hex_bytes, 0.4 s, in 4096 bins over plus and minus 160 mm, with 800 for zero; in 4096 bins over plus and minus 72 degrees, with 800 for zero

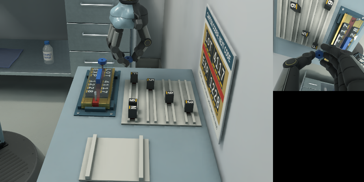R -15 467 986, 0 100 0, -97 0 -26, 22, tips 0 -21 175, 30 15 177, 0 24 178, -30 17 177. Base. Camera 572, 1 52 85, 100 -2 0

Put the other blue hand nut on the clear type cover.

9E4A708038017FD416F4D8007E780580080080080081680180080F7FF800800800
